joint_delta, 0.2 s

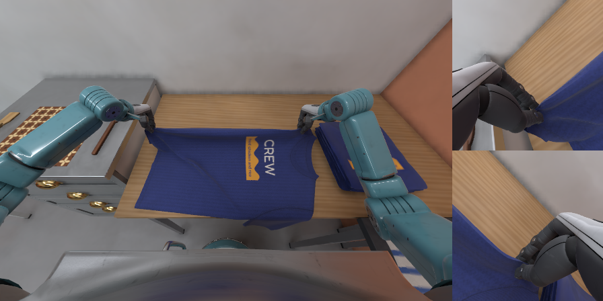R joints 35 30 -14 102 27 -85 18, 557 -298 919, 0 0 -100, 100 0 0, 0, tips 11 32 125, 21 45 124, 4 49 126. L joints 50 51 -45 101 41 -70 39, 559 301 918, 0 0 -100, -100 0 0, 0, tips 18 -35 125, 21 -51 126, 5 -50 125. Torso joints 316. Base. Head 0 55. Camera 137 0 1361, 57 0 -82, 0 -100 0

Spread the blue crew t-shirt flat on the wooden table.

R511492493467495520491499t509541480i497478487m501486492 L504485495470495514487500t502461480i497526486m499511493
